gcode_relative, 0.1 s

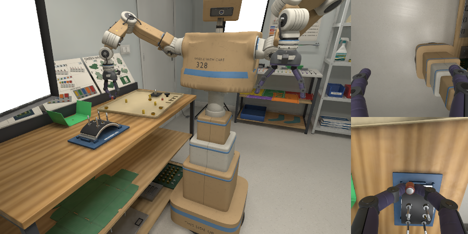R 362 -500 166, 0 0 -100, 0 100 0, 10, tips 0 -13 146, 0 14 146. L 387 332 286, 0 0 -100, 0 -100 0, 126, tips 0 75 146, 0 -74 147. Base. Camera 1184 314 485, -83 -42 -38, -45 90 -2

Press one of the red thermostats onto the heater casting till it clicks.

T1 G91 G1 X-0.6 Y0.6 Z0.5 A0.0 B0.0 C0.0 S0.0
T2 G91 G1 X-0.7 Y0.7 Z0.0
M100 (base) 18.8 -0.5 0.0
